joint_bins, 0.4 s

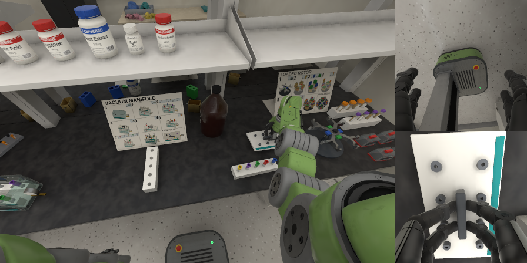R joints 33 45 23 16 149 101 -64, 579 -516 960, 1 0 -100, -100 -1 -1, 7, tips 18 -11 145, 18 12 146, -18 13 145, -18 -10 145. L joints 84 6 -9 68 147 99 -129, 98 435 695, -7 -28 -96, 97 -26 0, 126, tips 18 74 147, 18 -74 147, -18 -74 147, -18 74 147. Torso joints 843. Base. Head -8 51. Camera 109 -12 1683, 61 -9 -78, -14 -99 0

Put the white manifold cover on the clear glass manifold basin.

128 128 129 128 127 130 128 0 128 128 128 128 128 128 128 128 128 128 128 128 128 128 128 128 128 128 128 255 128 128 128 128 128 128 128 128 128 128 128 128 128 128 128 128 128 128
